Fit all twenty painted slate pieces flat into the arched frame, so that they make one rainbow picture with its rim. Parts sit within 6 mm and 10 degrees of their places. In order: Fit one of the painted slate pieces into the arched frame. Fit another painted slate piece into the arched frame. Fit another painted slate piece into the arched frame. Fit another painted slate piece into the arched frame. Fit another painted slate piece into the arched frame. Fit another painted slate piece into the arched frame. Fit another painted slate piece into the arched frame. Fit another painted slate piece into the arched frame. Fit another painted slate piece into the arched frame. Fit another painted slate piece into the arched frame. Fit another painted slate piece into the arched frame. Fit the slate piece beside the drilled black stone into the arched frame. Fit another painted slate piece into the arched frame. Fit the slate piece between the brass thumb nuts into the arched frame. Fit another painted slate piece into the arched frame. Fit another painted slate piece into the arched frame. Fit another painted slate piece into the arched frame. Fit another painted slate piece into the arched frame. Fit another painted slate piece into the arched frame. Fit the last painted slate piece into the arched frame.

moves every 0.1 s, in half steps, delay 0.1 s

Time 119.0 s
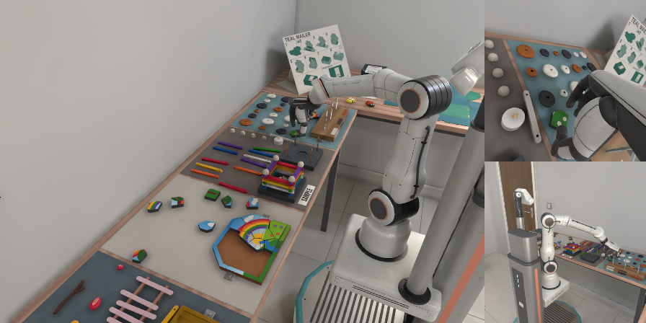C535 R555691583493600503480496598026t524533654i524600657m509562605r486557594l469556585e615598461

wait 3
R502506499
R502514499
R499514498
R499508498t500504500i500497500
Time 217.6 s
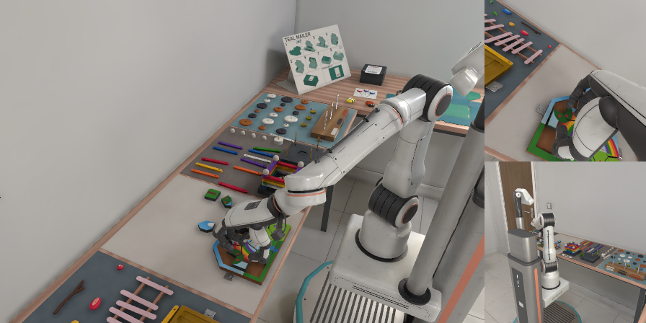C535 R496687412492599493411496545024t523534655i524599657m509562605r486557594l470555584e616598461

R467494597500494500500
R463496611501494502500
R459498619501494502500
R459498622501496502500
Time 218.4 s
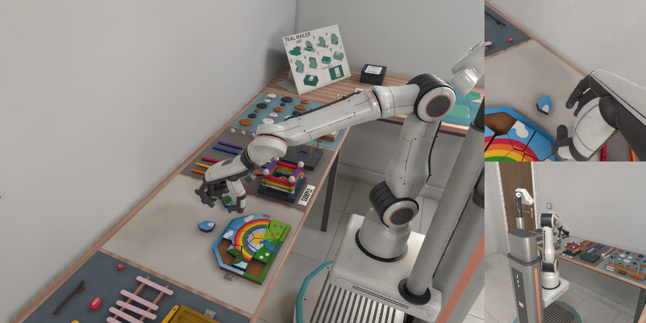C535 R480685458495600493407497536024t523534655i524599657m509562605r486557594l470555584e617598461

R469514593
R474520577503498500500
R484520551
R492516529502500503500
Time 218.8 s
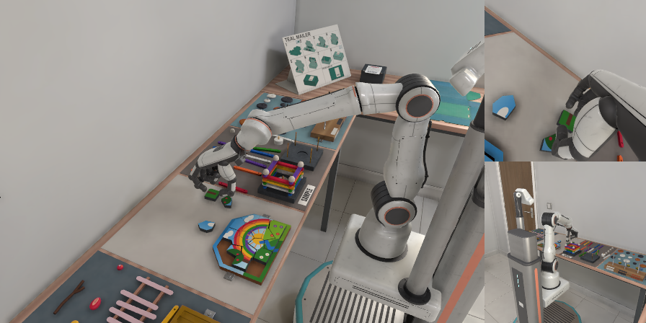C535 R473688478495600494406497533024t523534655i524599657m509562605r486557594l470555584e608598462

R499508511502500503500
hold
hold
hold
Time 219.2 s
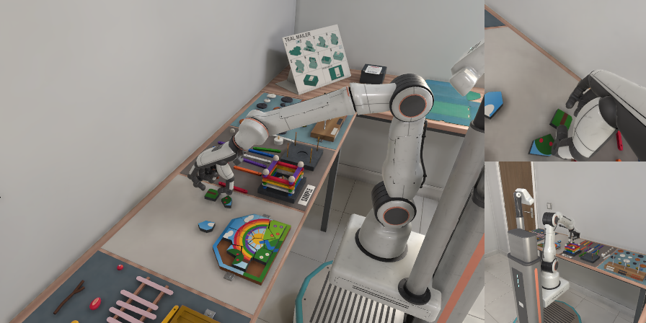C535 R472691482494600495406496533024t523534655i524599657m509562605r486557594l470555584e606598462

R501498502
R501502502
R500510500
R502516499
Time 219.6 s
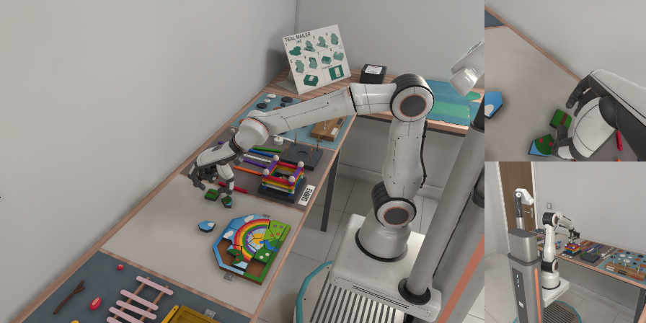C535 R472691482494600495406496533024t523534655i524599657m509562605r486557594l470555584e606598462

R502512499
R503506500t501506500i501494500
R501504502
Ri501494500
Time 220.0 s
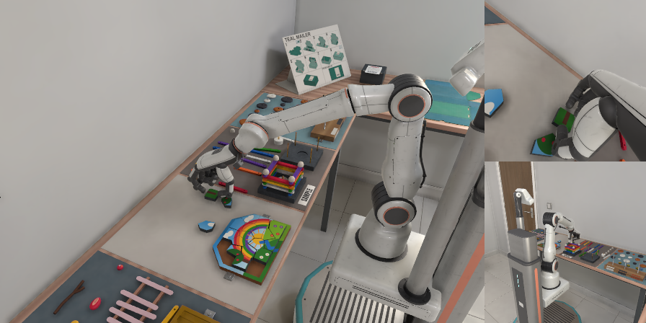C535 R472694482494600495406496533022t524535655i524597657m509562605r486557594l470555584e605598462

Rt500498500i500499500
Rt500502499i500496498m500500499r500500499l500501499
Rt500506497i501492496m500500496r500500496l501501497
Rt501510496i502490495m500500495l501501496
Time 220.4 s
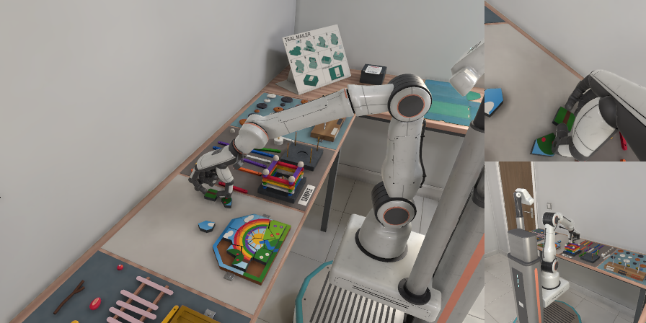C535 R472694482494600495406496533019t524537655i524593657m509562604r486557593l470556583e605598462

Rm500500495r500500496l501501496
Rt501511497i502489496m500500495r500500496l501501497
R503494500m500500496r500500496l501501497
R503486500m500500496r500501496l500501497
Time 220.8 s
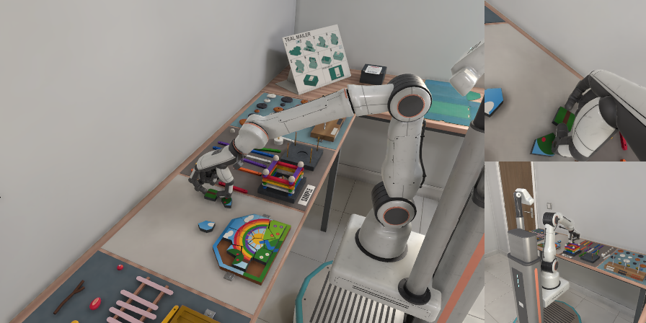C535 R472694482494600495406496533019t524537655i525593657m509562597r486557588l470557579e605598462

R503476495t500512496m500500496r500501496l500501497
R506470488
R515468470m500500496r499501496l500501497
R525468447
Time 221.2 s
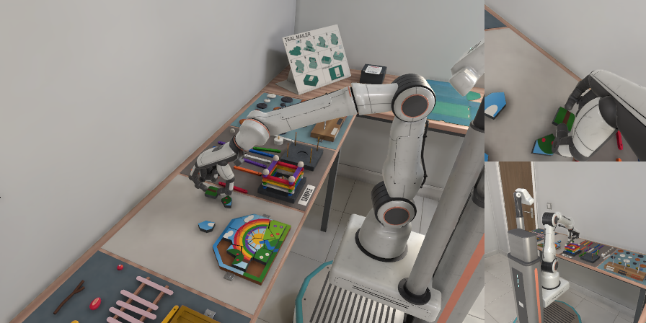C535 R473689480494600495406496533018t524537655i525593657m509562593r486558583l470558575e607598462

R536476426500502500500m500501497r499501497l500501498
R544486407501502502500
R548494396501502502500t501512496m500502499r500502499
R548498393500502500500
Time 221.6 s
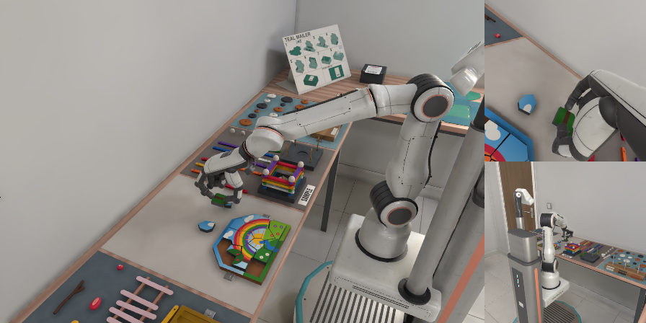C535 R480685462492600496406494534019t524537655i525593657m509563589r486559580l469559573e617598461

R550500392497502500500
R548500393497502500500
R548500393499502498500
R548500393499502498500
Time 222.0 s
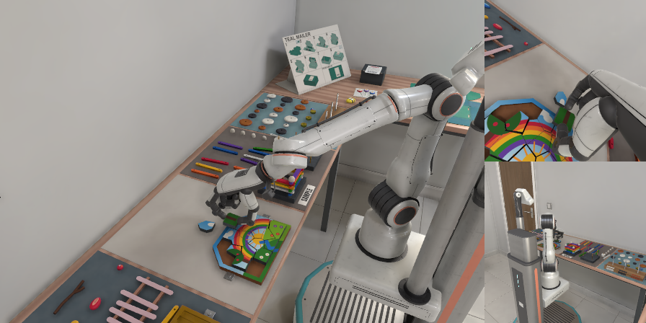C535 R491685439490599496407492537019t524537655i525593657m509564589r486560580l469559573e625598463

R548500393
R546502397499500498500
R542502408500500500500
R536502420
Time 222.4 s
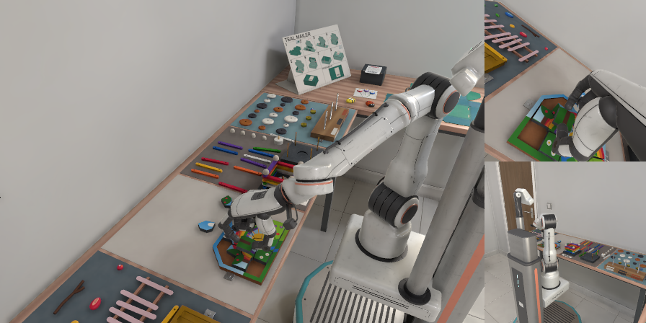C535 R501685416489599497408491538019t524537655i525593657m509564589r486560580l469559573e623598466

R529504439498500497500
R519510460
R511512479
R505508493499500498500
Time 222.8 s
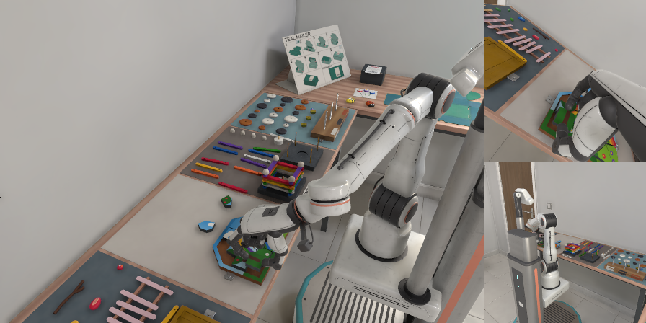C535 R506687404489599497408491539019t524537655i525593657m509564589r486560580l469559573e620598464

hold
hold
R501504502494502499500
R500510503491504502500
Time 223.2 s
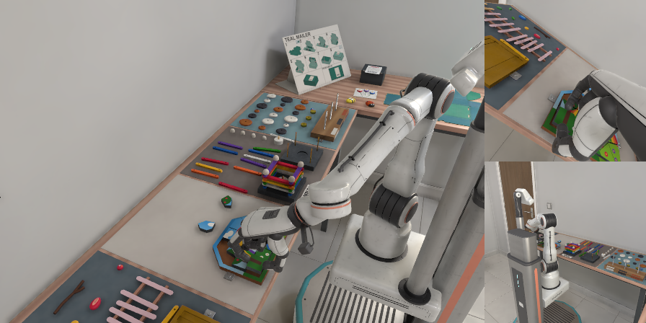C535 R506687403489599496408492539019t524537655i525593657m509564589r486560580l469559573e619598464

R499510506
R498508507
R499506506
R501506504
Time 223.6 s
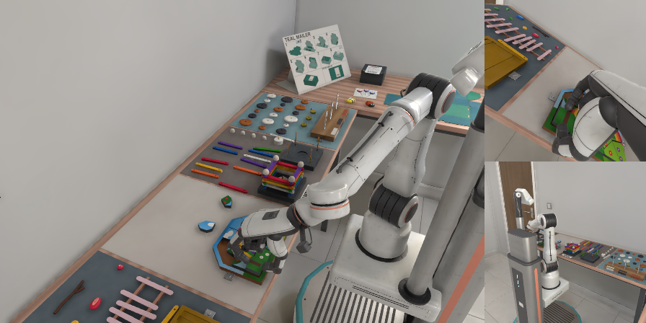C535 R506690404489599493409492541019t524537655i525593657m509564589r486560580l469559573e620598464

R500504503
R500504503t502509497i501492497
R500504503t500503499i500497499
Rt500499500i500501500
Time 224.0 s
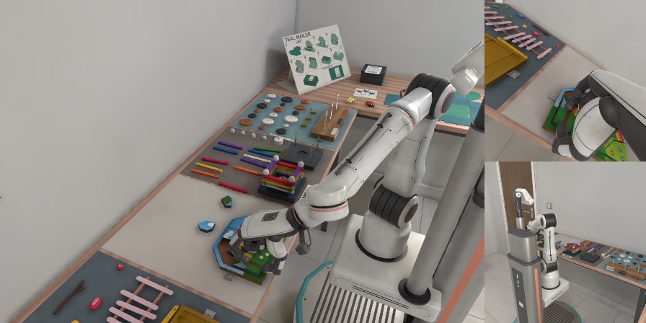C535 R506691404489599493409492541020t524537655i525593657m509564589r486560580l469559573e619598464

R501500502t499498500i500502500
Rt499497500i500503500
Ri499505500m500499505r500499502l501498503
Rt500499500i499503500m500499507l501497504
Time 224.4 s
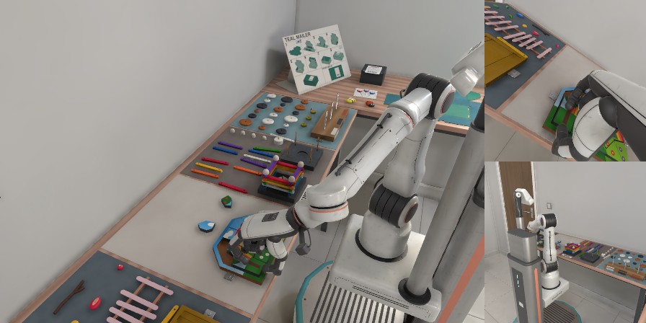C535 R506692404488599493409492541023t524535655i525595657m509564589r486560580l469559573e619598464

Rm500498507r500499502
Rr500499503l500499502
Rl500500502
R501490502r500499503
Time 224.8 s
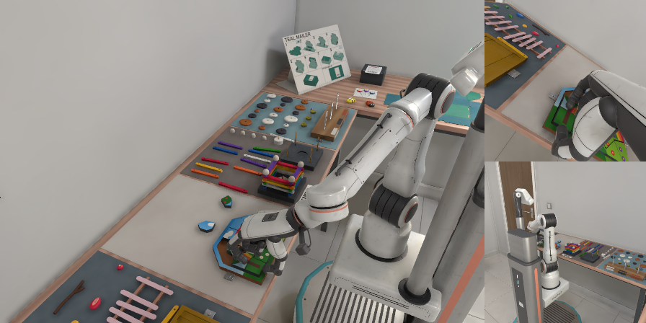C535 R506692404488599493409492541024t524534655i524598657m509562597r486558584l469556577e619598464

R500480503
R496474508500502500500m500500503r500500503l501500502
R488474517500508500500m500500506r500500503l501499503
R472480532499516498500t500501499m500500506r500500503l501498504
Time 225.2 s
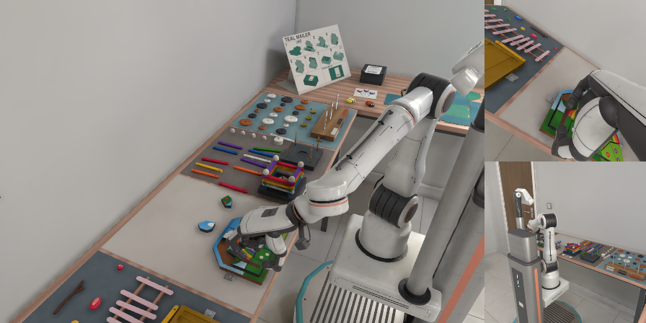C535 R505687405488599494410492542023t524534655i524598657m509562599r486558587l469556579e620598464

R456488550500524497500i500500499m499500504r500500503l501499503
R442496566500530497500m499500503r500500503l501500503
R431498577502536499500r500500503
R428498583502540499500m500500501r500500503l500500502
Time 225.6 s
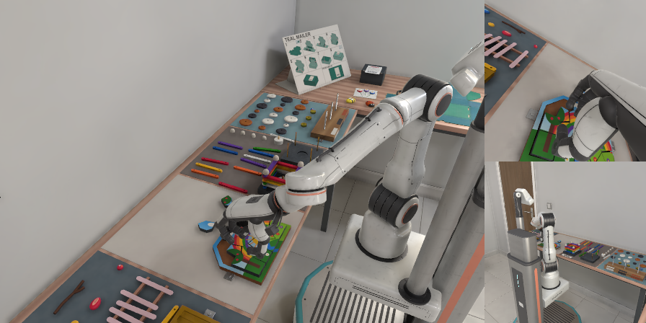C535 R494685417489599495419494559023t524535654i524598656m508562605r486558591l470555583e616598461

R429500581502540499500
R431502577502538499500
R434506575502536499500
R444514565502532499500
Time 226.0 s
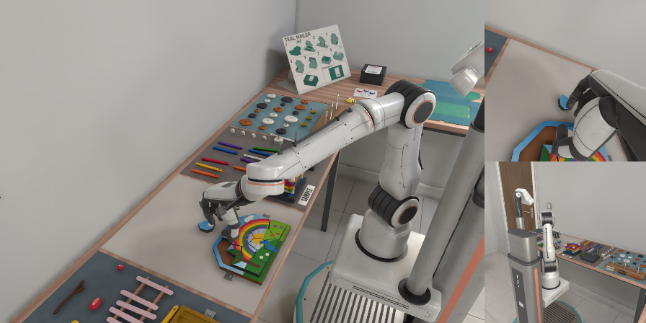C535 R479686435491600498439496579022t524536654i524598656m509562605r486558594l470555585e602599454

R457520552503526500500
R472520532503516500500
R485514520501508502500
R495506509
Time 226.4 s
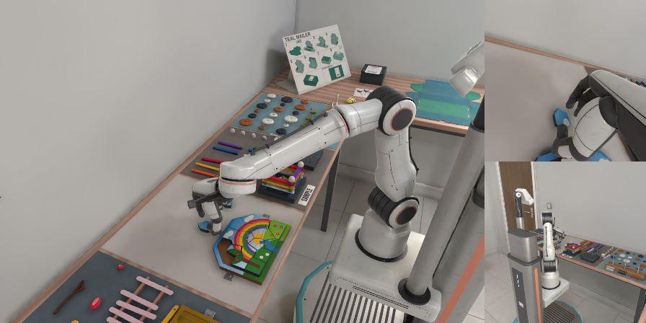C535 R470690444492600499453497588022t524536654i524598656m509562605r486558594l470555585e590602451

hold
hold
hold
hold
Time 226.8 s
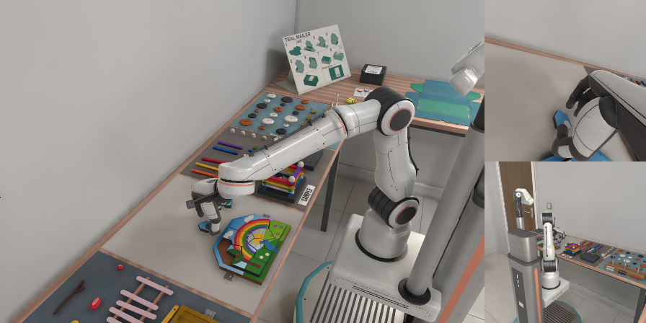C535 R470691445491600500454496589022t524536654i524598656m509562605r486558594l470555585e590602451

R501508502
R500516500
R503514500
R503508500t500503500i500498500
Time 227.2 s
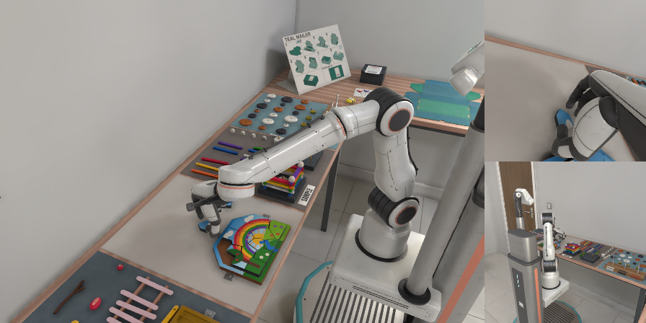C535 R469693445492600500453496588022t524536654i524598656m509562605r486558594l470555585e589602451

R503504500t500505500i500495500
hold
R501500502i501495500
Rt500499500i500500501
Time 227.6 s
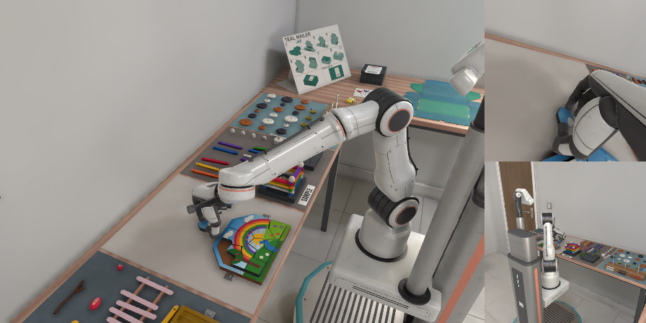C535 R470694445491600500454496588017t524539655i524594657m509561605r486558594l470555585e589602451

Rt500501499i500497499m500500499r500500499l500501499
Rt501505498i501493497m500500496r500500496l501501496
Rt501510497i502488495m500500495
Ri502489496m500500495r499500496l501501496
R503496500m500500495r499500496l501501496
R503490500m500500496r500500496
